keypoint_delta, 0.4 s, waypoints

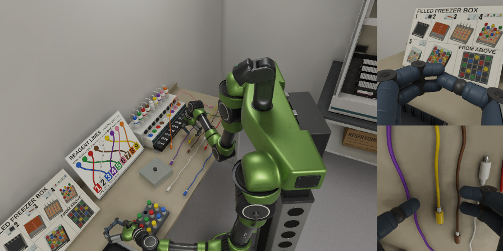R -66 1291 1355, 14 98 -13, 87 -18 -46, 49, tips 0 -34 132, 12 32 133, -12 32 133. L -460 1168 636, -100 2 8, 8 7 99, 0, tips 0 5 128, 12 -4 131, -12 -4 131. Base. Camera 2121, -5 67 74, 100 7 0

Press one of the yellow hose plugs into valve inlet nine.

R496478483511494486468506509t500514497i500487498m500487498 L500500500500500500500500500t500501500i500501500m500501500 B500500500
